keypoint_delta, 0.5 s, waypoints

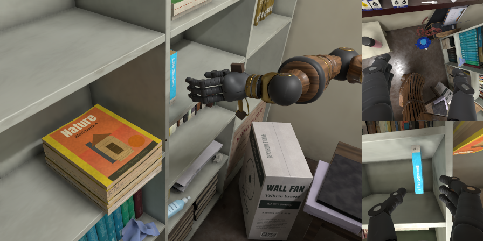R 70 444 751, -79 26 55, -57 0 -82, 71, tips 0 -45 145, 23 44 146, 0 44 146, -23 44 147. L 384 370 -152, -41 91 4, -56 -29 78, 126, tips 0 76 145, 23 -74 147, 0 -74 147, -23 -74 147. Camera 861, 2 61 79, 100 -3 0

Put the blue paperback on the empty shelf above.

R500500500503500504498500496t500499500i500500500m500501501r500500500 L499500500
